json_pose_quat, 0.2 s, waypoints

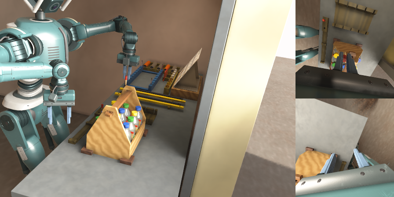R 306 -316 1005, 0 0 -100, -87 -49 0, 56. L 419 168 1058, -1 0 -100, 100 0 -1, 12. Base. Camera 801 -1150 1539, -17 90 -40, 96 24 12
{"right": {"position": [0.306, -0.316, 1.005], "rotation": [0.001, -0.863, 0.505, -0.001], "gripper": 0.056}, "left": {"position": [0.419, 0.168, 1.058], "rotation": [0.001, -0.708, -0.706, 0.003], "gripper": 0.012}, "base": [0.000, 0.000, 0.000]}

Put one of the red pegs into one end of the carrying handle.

{"right": {"position": [0.306, -0.317, 1.005], "rotation": [-0.002, -0.865, 0.501, -0.003]}, "left": {"position": [0.448, 0.155, 1.083], "rotation": [0.000, -0.710, -0.705, -0.002], "gripper": 0.000}}
